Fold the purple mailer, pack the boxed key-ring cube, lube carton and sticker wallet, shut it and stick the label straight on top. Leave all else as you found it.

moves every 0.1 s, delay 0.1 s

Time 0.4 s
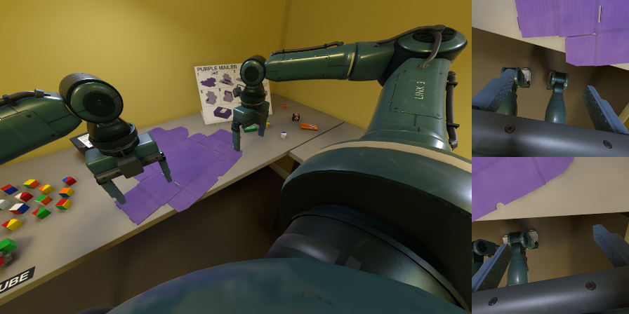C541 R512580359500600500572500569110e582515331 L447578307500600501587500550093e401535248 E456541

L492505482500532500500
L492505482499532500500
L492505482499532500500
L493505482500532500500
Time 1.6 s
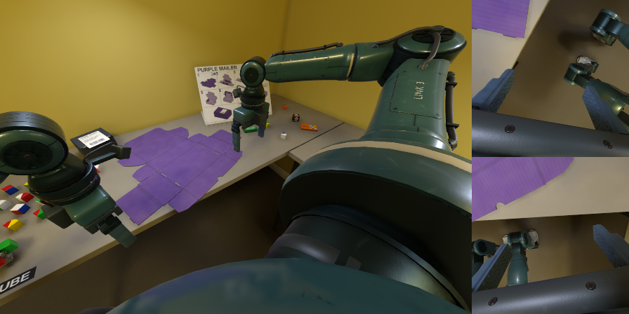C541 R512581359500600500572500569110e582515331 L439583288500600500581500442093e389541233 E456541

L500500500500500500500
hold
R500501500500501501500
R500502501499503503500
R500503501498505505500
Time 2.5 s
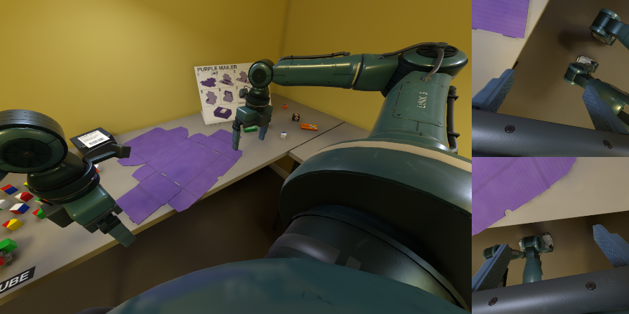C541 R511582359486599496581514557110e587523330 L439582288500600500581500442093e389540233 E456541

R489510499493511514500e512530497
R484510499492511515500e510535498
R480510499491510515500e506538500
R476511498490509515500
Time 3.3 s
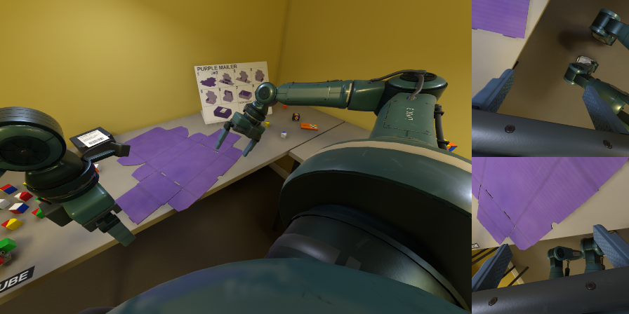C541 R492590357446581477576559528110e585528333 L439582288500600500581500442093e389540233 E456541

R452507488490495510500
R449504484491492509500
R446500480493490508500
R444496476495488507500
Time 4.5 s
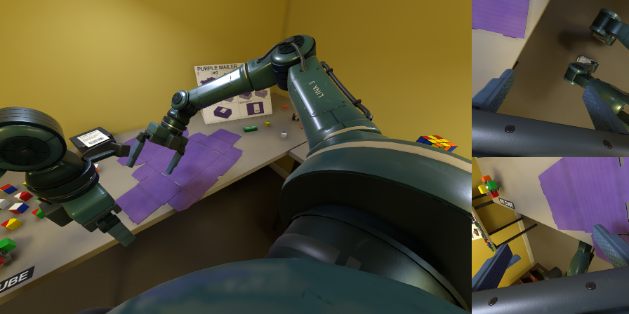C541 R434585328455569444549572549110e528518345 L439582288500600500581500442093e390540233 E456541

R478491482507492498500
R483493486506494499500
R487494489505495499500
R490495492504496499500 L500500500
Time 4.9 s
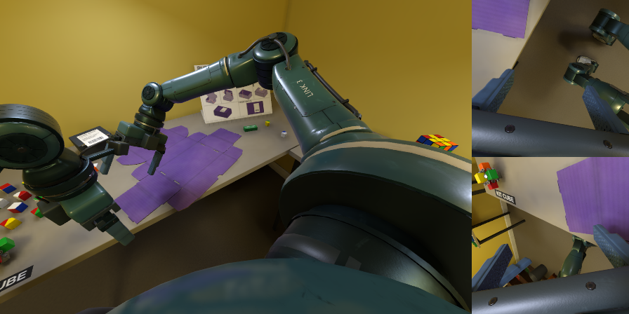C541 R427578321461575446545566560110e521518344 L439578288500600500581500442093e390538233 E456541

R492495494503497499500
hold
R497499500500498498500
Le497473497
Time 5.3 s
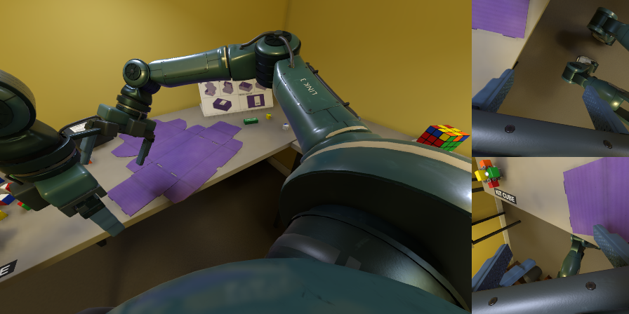C541 R425567319462576448544564563110e522517344 L439568288500600500581500442093e391533234 E456541

R498500500 Le495468496
Le495466495
Le495483499
Le494500505
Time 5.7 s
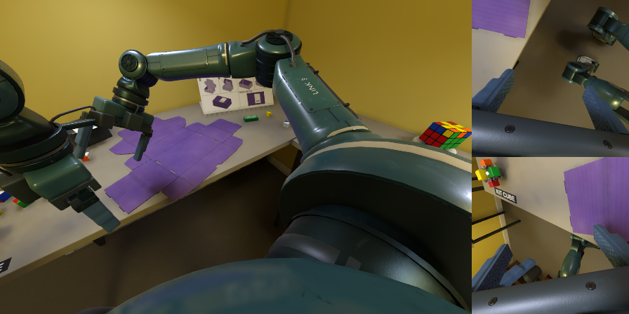C541 R425565319462576448543564563110e521517344 L439567288500600500581500442093e391524232 E456541

Le494499504
Le494499504
Le494498504
R500500500500500500500
B501497500
B502492500
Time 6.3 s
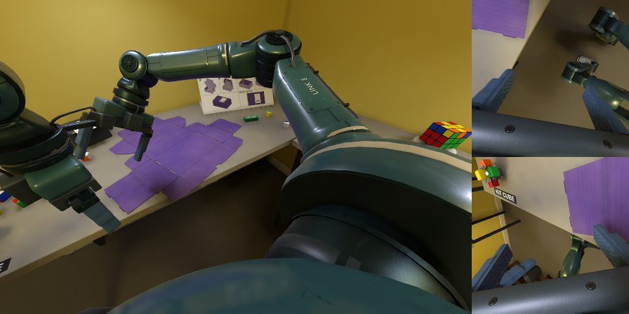C541 R425565320462576448543564563110e522517344 L439567288500600500581500442093e391524232 E456541

B504486500
B505481501
B507477501
B508474501
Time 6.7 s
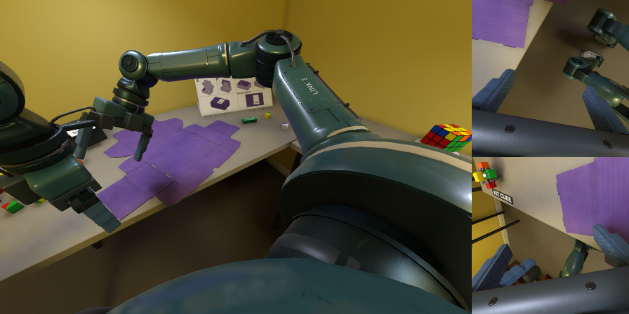C541 R425565320462576448543564563110e522517344 L439567288500600500581500442093e391524232 E456541

B509470500
B509467501
B510464501
B511463501
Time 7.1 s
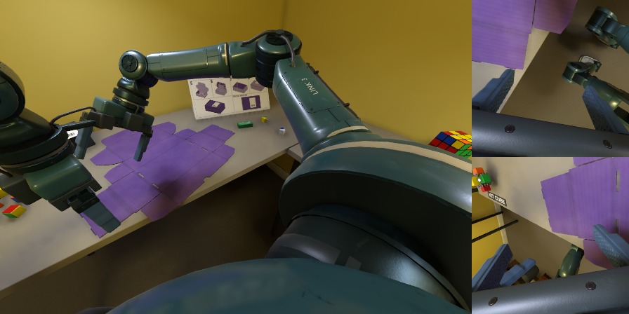C541 R425565319462576448543564563110e522517344 L439567288500600500581500442093e391524232 E456541

B511462501
B511461501
B511461501
B511462501
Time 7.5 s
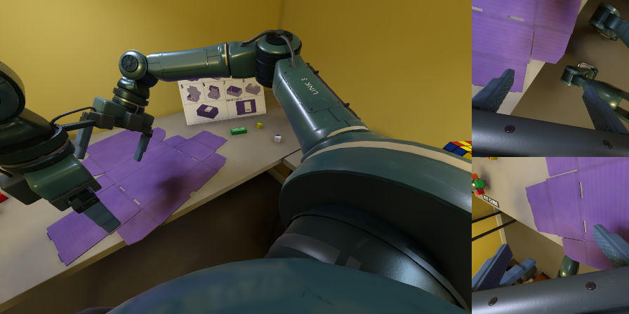C541 R425565319462576448543565563110e521517344 L439567288500600500581500442093e391524232 E456541

B511463501
B510465501
B509468501
B508471500
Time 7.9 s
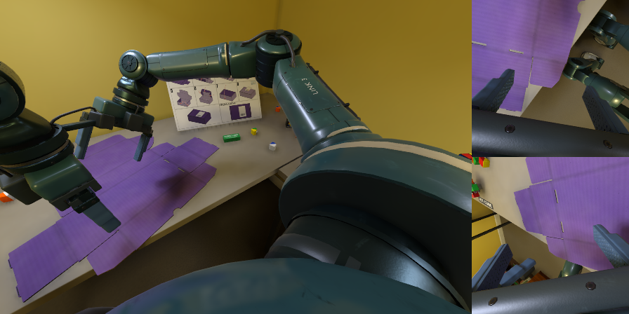C541 R425565319462576448543565563110e522517344 L439567288500600500581500442093e391524232 E456541

B507474500
B506478500
B505483501
B504488501
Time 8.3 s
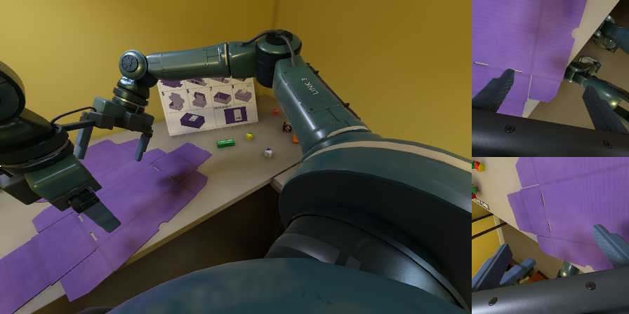C541 R425565319462576448543565563110e521517344 L439567288500600500581500442093e391524232 E456541

B502493500
hold
hold
hold
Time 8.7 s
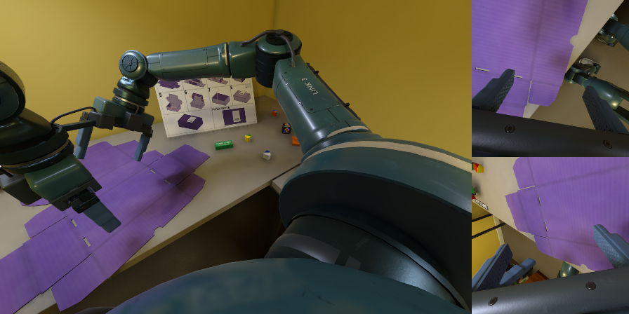C541 R425565319462576448543565563110e522517344 L439567288500600500581500442093e391524232 E456541

hold
hold
R525499500502500499460 L499511501
R550498500503500498460 L497520502
R563497500503500497460 L498516501
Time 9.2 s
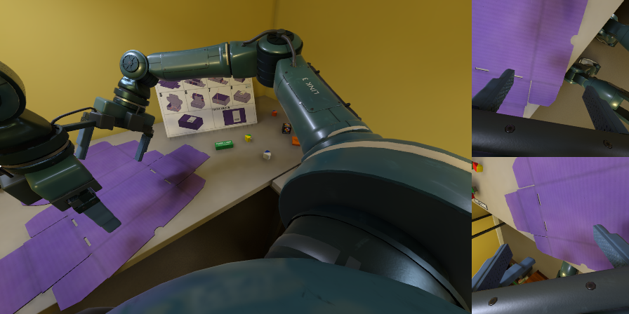C541 R432565320463578449544563564102e531515345 L438570288500600500581500442093e391527232 E456541

R563498500503500496460
R562498499504500496460 L500501500
R563497500504500496460
R564498500503500496460
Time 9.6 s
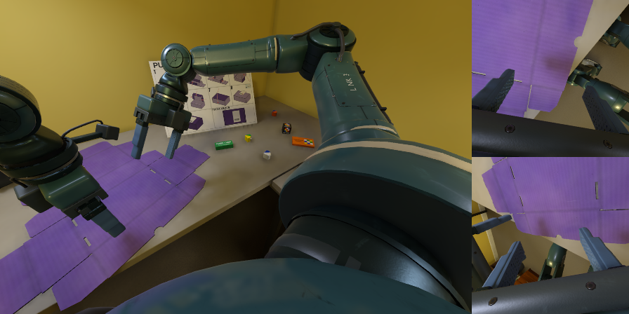C541 R457564320466582454547557567066e555515343 L438573289500600500581500442093e390528232 E456541

R564498500503500496460
R563498499504499496460
R558498499504499496460
R538499500502500497465
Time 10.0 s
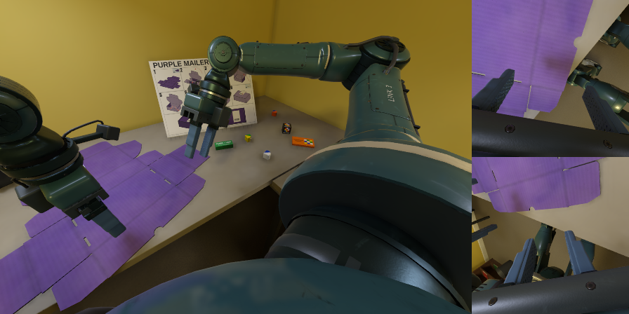C541 R483563320469586459549552570030e577523337 L438573289500600500581500442093e390528232 E456541

hold
R502501500
hold
hold
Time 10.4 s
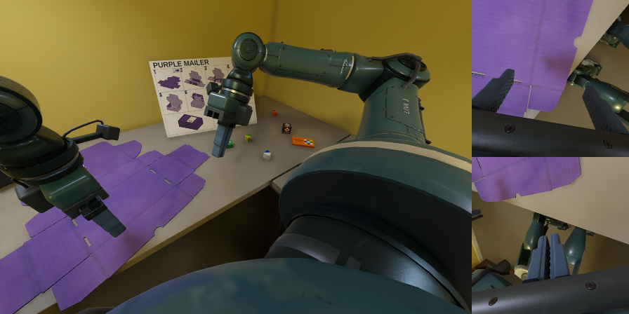C541 R490563320471587460550550571000e580526336 L438573289500600500581500442093e390528232 E456541

R500500501
R500499502
R501499505499502501500
R502499507499504502500
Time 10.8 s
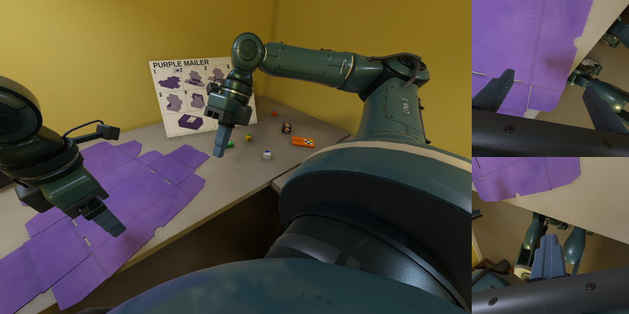C541 R490562320471587459550550570000e580526336 L438573289500600500581500442093e390528232 E456541

R503499510499505502500
R503499512499506502500e508503495
R504499514498507502500e510503494
R505499515498507503500e511507493
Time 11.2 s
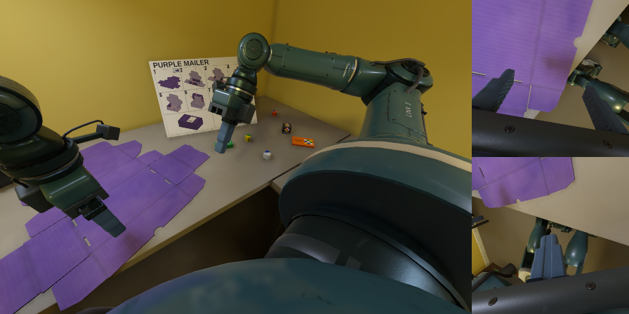C541 R491562326464585460555553564000e584528334 L438573289500600500581500442093e390528232 E456541

R505499516497508504500e511511493
R505499518496509505500e511513493
R505500519496509505500e511514494
R505502519495509505500e510517494
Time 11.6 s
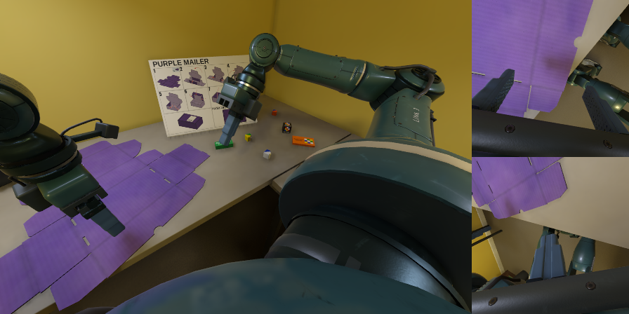C541 R493561332455581461558559556000e589533331 L438572289500600500581500442093e390527232 E456541

R504504518494509506500e509520494
R502504518493509507500
R501505517493509507500
R498507516492508507500
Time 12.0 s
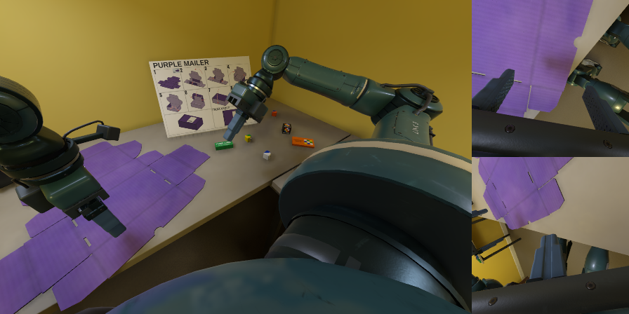C541 R494563340443573461559569543000e592541329 L438573289500600500581500442093e390528232 E456541

R495508514492506508500
R491509512492505508500
R486510509491504508500
R481510506491502507500
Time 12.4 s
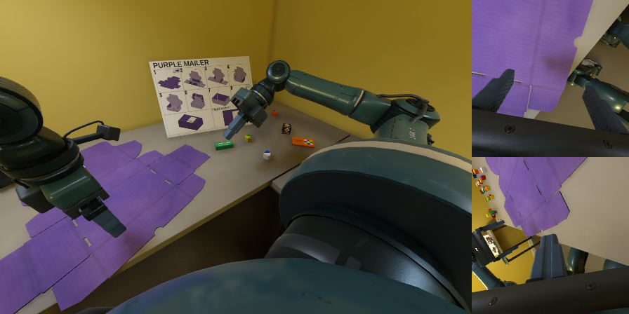C541 R492566345432561458554579528000e592542329 L438573289500600500581500442093e390528232 E456541

R476510504492500507500
R472509501492498507500
R468508497493497506500
R464506493494496505500e468491520
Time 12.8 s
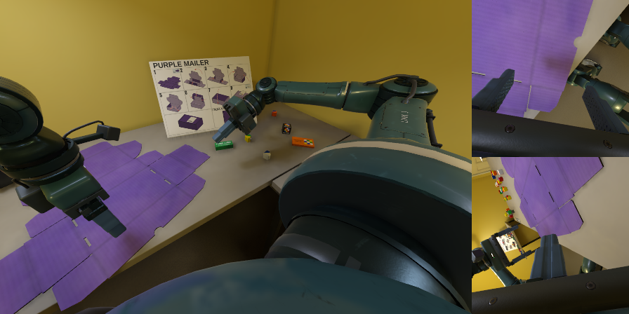C541 R481571346428548451546587518000e582529335 L438573289500600500581500442093e390528232 E456541

R461504489495494504500
R460503487495493503500
R458500484497492502500
R458499481499491501500
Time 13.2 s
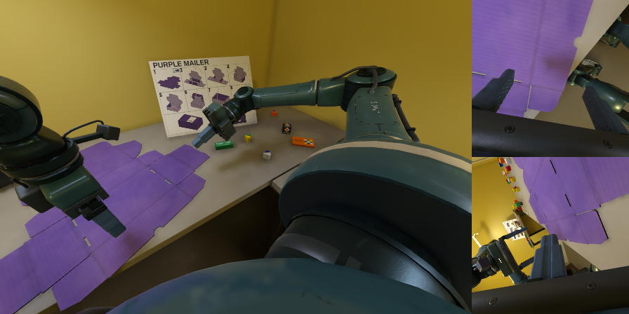C541 R465572341430541441540590516000e568532343 L438572289500600500581500442093e390528232 E456541

R459499479500490500500
R460498479500490500500
R463498479501490500500
R466498480503490499500 Le496480500
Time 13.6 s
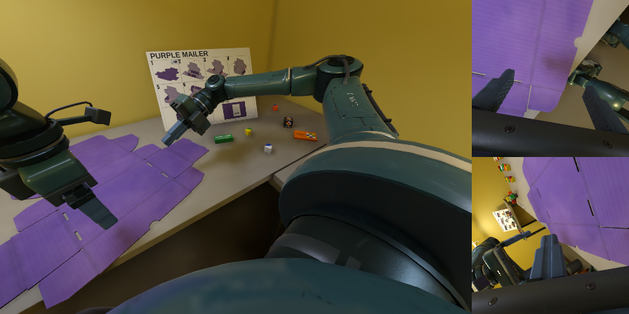C541 R448562332439546435540588525000e551526347 L438562289500600500581500442093e391524232 E456541

R469498481505491498500 Le495474499
R473498482506492497500 Le492484503
R475501485508494496500 Le491497506
R479502488509495496500 Le492499505
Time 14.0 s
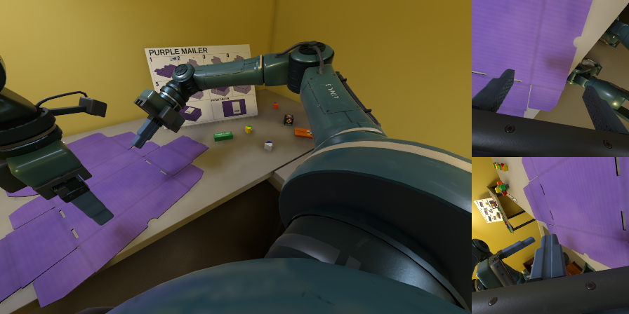C541 R436562324450553432540584537000e535519347 L438564289500600500581500442093e391519231 E456541

R482501490509495496500
R485501493509496496500
R487501495510497496500
R489498497510498497500
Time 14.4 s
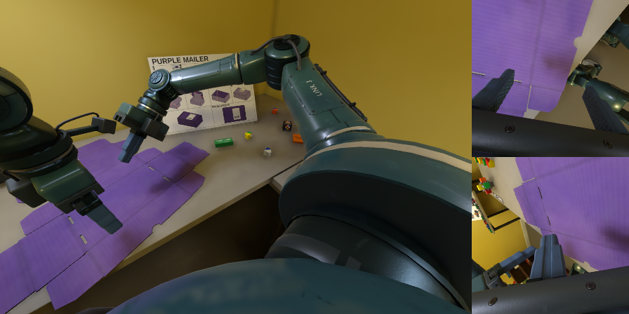C541 R429568320458565436541576550000e525516344 L438569289500600500581500442093e391524231 E456541

R491499498509498497500
R493500500507499497500e496500503
R495500501506499497500e500490502
R495499501505499498500
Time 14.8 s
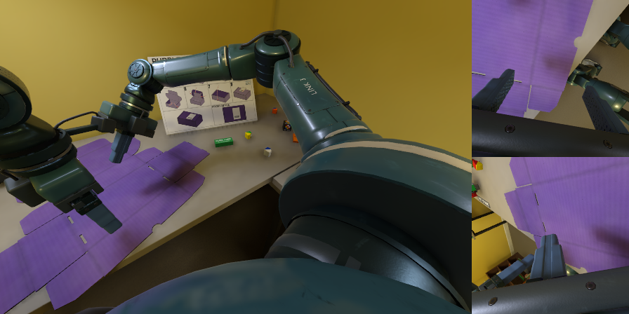C541 R425569319461574445543567560000e521517344 L438571289500600500581500442093e390525231 E456541

R495501501503498497500
R495501502502498497500
Re491553512 Le498497502
Re491549512 Le497496502
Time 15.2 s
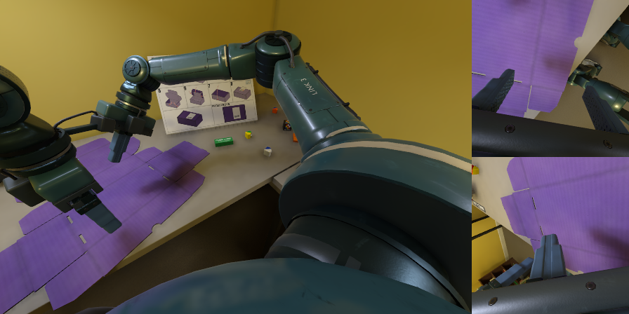C541 R425565320461576448543565563000e521517344 L438567289500600500581500442093e391523231 E456541

Re491543512 Le496495502
Re490544513 Le496499503
Re490545513 Le496499503
Re490545512 Le496499503
